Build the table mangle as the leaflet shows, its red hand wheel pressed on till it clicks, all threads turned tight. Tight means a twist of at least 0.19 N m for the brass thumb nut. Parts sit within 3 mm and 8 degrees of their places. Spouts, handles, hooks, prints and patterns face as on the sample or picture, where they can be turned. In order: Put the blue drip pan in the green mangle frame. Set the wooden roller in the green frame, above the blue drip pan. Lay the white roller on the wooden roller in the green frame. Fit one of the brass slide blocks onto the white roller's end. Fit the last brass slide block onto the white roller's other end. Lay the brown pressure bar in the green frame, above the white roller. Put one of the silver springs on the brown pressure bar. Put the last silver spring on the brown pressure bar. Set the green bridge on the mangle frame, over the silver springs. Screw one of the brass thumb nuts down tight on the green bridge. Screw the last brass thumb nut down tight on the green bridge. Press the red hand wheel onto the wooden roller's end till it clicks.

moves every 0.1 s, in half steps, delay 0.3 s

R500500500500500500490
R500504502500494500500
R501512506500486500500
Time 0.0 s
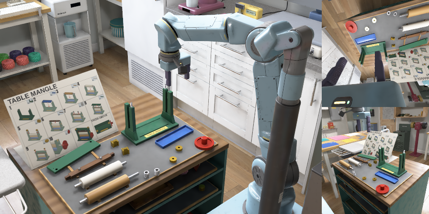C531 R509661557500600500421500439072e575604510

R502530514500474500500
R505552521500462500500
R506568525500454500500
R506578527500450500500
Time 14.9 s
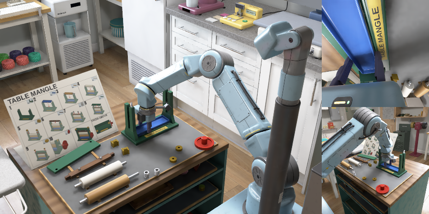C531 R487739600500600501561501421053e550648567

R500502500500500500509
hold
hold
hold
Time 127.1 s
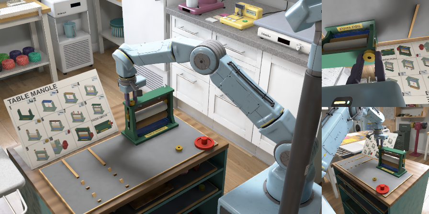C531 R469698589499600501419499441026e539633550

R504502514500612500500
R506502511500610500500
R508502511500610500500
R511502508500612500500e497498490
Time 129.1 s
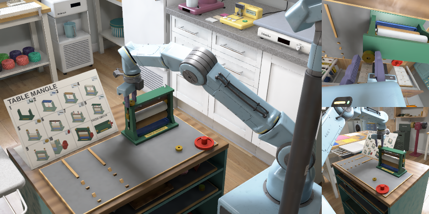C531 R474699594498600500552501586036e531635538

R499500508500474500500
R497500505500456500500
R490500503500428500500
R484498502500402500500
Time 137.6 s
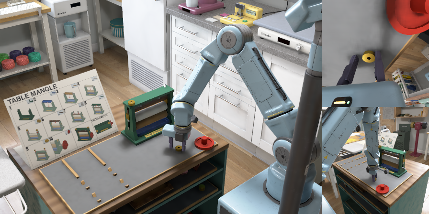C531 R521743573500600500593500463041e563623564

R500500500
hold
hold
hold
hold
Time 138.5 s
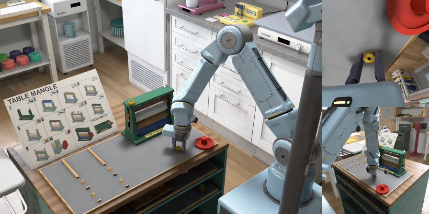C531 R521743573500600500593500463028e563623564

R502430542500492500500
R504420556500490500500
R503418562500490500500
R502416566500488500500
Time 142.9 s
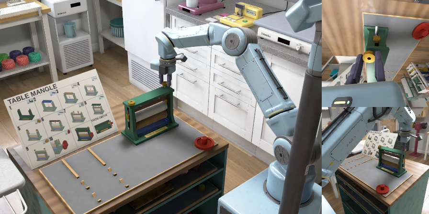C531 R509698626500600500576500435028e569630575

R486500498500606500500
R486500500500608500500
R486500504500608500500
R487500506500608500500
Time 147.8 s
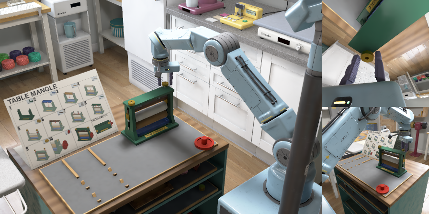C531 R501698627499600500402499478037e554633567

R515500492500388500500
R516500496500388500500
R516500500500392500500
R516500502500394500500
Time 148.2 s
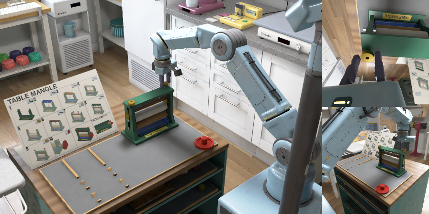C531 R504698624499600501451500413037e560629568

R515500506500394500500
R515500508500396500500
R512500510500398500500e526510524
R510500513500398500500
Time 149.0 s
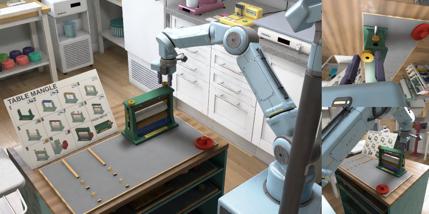C531 R510698626500600501588501453037e571630575

R496500501498492500463
R498500500500500500500
hold
hold
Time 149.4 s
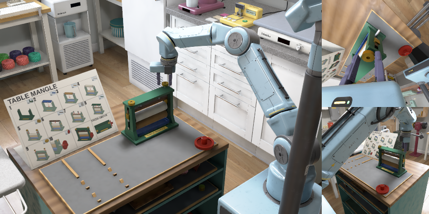C531 R510698628499600500600501493037e572632578

hold
hold
hold
hold
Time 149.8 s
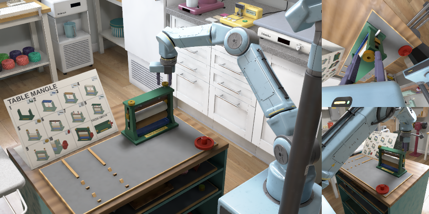C531 R509698628499600500600501493032e572632578

hold
hold
R499500496500526500500
R499500492500554500500
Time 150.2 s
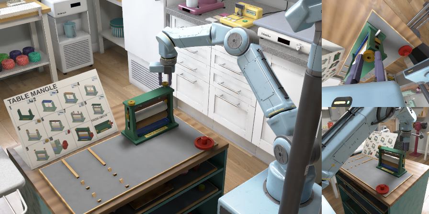C531 R509698628499600500600501493028e572632578

R497500490500576500500
R494502489500592500500
R493502491500600500500
R491502491500602500500
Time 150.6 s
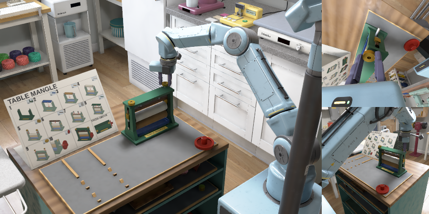C531 R509698627499600500594501467028e571631577

R489502494500602500500
R487502496500604500500
R486502498500608500500
R486502500500608500500
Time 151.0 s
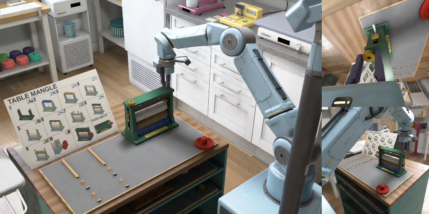C531 R508698625499600500547501412028e567629573

R486502504500608500500
R487502506500610500500
R489502508500612500500e479512495
R492502511500612500500e479512497
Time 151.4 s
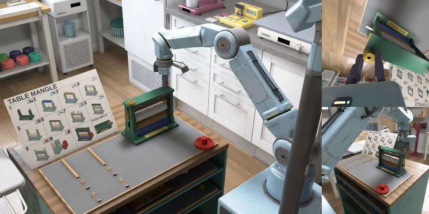C531 R505698625499600500470500405028e562629569

R494502513500612500500
R496502513500614500500
R498502514500612500500
R502502514500612500500
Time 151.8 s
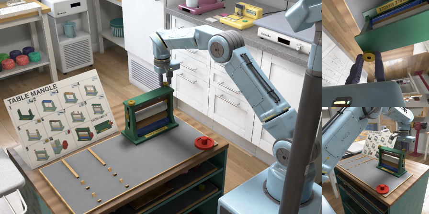C531 R503698627499600500409499459028e557631568

R504502514500612500500
R508502511500612500500
R510502511500612500500
R511502508500612500500
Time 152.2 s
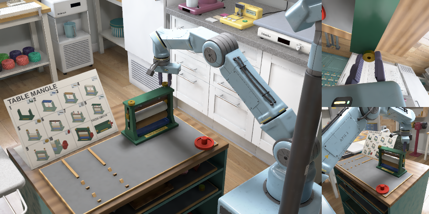C531 R503698629499600500408499540028e552634566

R513502506500612500500
R512502502500612500500
R514502500500614500500
R514502496500612500500
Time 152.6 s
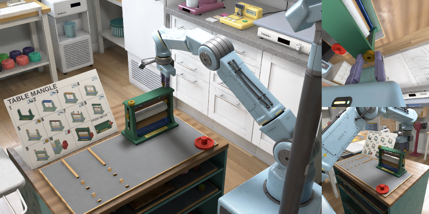C531 R505698631499600500468500595028e548635564

R511502494500602500500
R509502495500582500500
R505502495500556500500
R504502497500528500500
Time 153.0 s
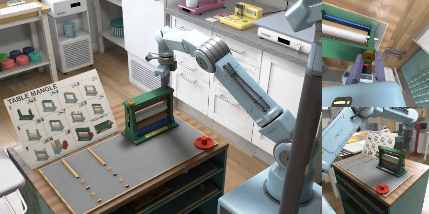C531 R507698631499600500549501587028e545635560

hold
hold
R500502500500498500510
R500502500500498500509
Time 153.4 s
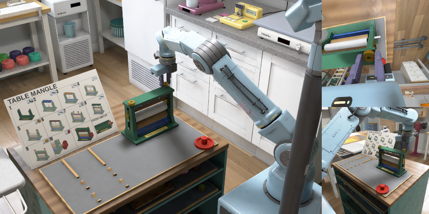C531 R508698630499600500576501565028e542635557

hold
hold
hold
R502500502500496500500
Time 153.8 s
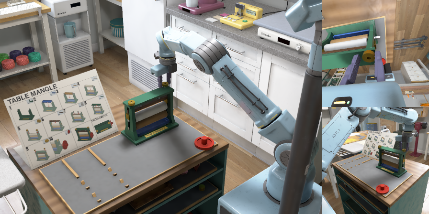C531 R508698630499600500576501565037e542635557

R503500504500490500500
R501498508500474500500
R497498509500456500500
R491500507500428500500
R487500506500402500500
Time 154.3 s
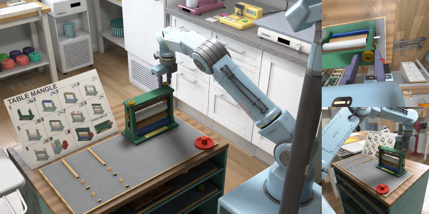C531 R509698631499600500573501568037e543635558

R484500504500390500500
R484500502500390500500
R484500498500388500500
R483500494500388500500
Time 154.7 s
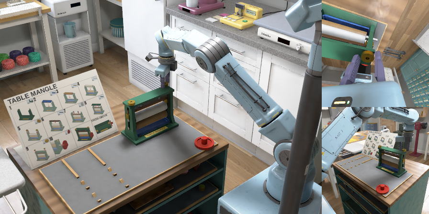C531 R507698632499600500530500595037e545636561

R484500490500388500500
R488500488500388500500
R492500485500388500500
R494500485500388500500
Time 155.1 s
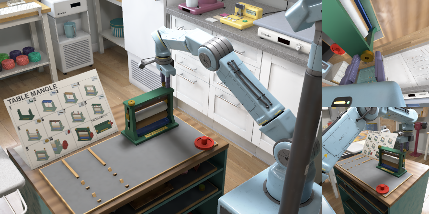C531 R503698632499600500449499586037e549636565

R495500482500388500500
R501500482500388498500
R506500483500390500500
R508500485500390500500
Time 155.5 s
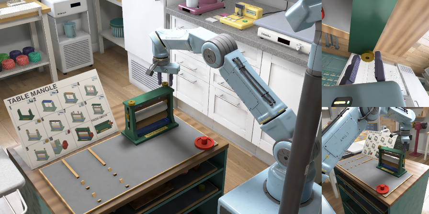C531 R501698629499600500402499520037e552634566

R510500488500388500500
R512498488500388500500
R515500492500388500500e535490515
R518500495500388500500
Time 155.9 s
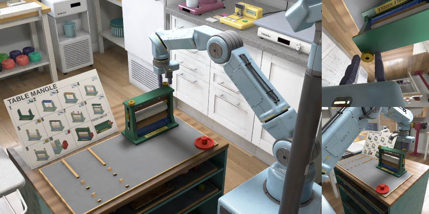C531 R502698625499600500420500440037e557631567

R518500501500390500500
R516500502500392500500
R513500504500394500500
R513500508500398500500
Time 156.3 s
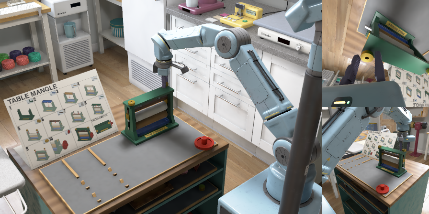C531 R505698624500600500491500400037e563629570

R512500510500398500500
R510500513498400500500
R506502513498404500500
R502502514500420500500
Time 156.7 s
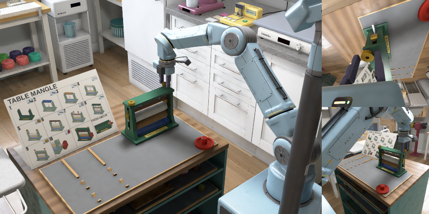C531 R509698625500600501565501424037e569629573

R499500508500446500500
R496500503500474500500
R496500501500492500463
hold
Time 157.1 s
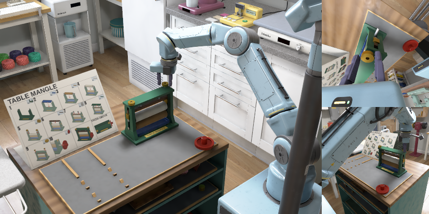C531 R510698627500600500598500482037e572631577

R500500500
hold
hold
R500500500
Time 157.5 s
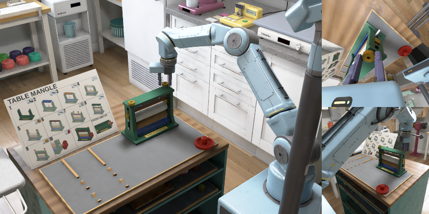C531 R509698628500600500600500494028e571632578

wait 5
R502500502
hold
hold
R502500498500526500500
R499500494500554500500
R497500492500578500500
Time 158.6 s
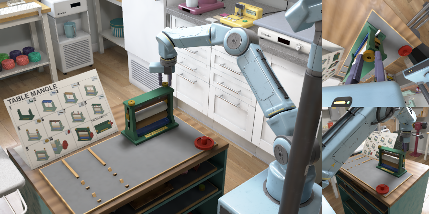C531 R509698628500600500600500493028e571632578

R497500490500594500500
R495500491500602500500
R493500493500602500500
R491500495500604500500e484496488
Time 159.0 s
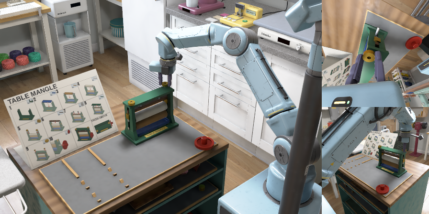C531 R509698627500600500591500460028e570631576

R489500496500606500500e482498489
R490500499500608500500
R488500502500608500500
R488500504500608500500
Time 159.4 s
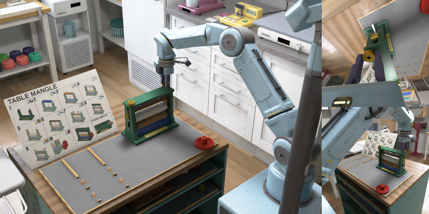C531 R507698625499600500538500408028e566629573

R491500505500610500500
R491500509500612500500
R494500511500612500500
R496500513500612500500
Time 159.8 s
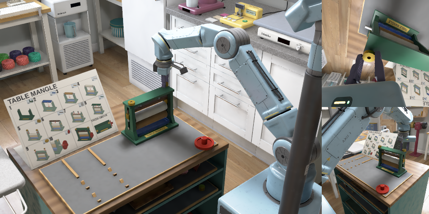C531 R504698625499600500460500408028e561630570

R498500512500612500500
R500500514500612500500
R504500514498612500500
R506500513498612500500
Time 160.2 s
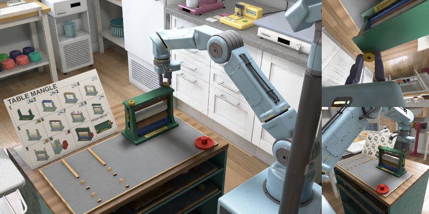C531 R502698627499600500405499468028e556632567

R508500511500612500500
R509500509500612500500
R511500508500610500500
R513500506500612500500
